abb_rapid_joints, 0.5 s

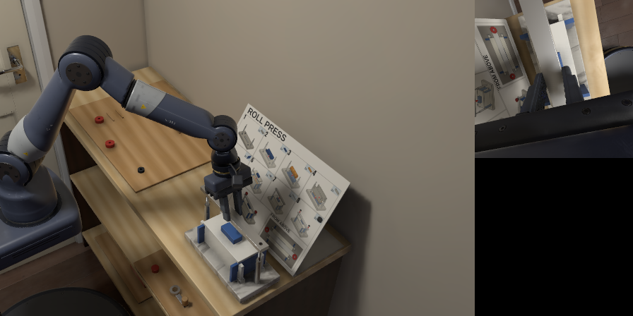R joints 44 42 71 -12 59 54, 434 -415 178, -1 -25 -97, -100 4 0, 26. Torso joints 563. Base. Camera -165 -1126 1122, 50 59 -63, 78 -62 4
MoveAbsJ [43.7,41.7,70.5,-12.5,58.8,54.5], vmax, fine, tool0;
g_MoveTo 25.5;
Set_torso [562.8];
Set_base [0.0,0.0,0.0];

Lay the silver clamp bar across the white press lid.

MoveAbsJ [43.6,42.2,71.2,-13.0,57.6,55.2], vmax, fine, tool0;
g_MoveTo 0.0;
